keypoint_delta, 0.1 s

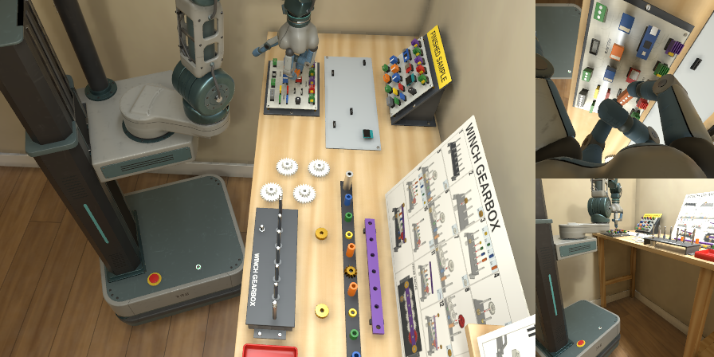R 73 851 997, 1 100 0, 88 -1 -47, 84, tips 0 -126 136, 18 0 156, 0 -23 110, -18 0 156. Base. Camera 1725, -1 81 59, 100 1 0

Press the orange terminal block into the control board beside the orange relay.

R478500517491499485504501515t500500500i485500492m500500500r515500492 B500500500
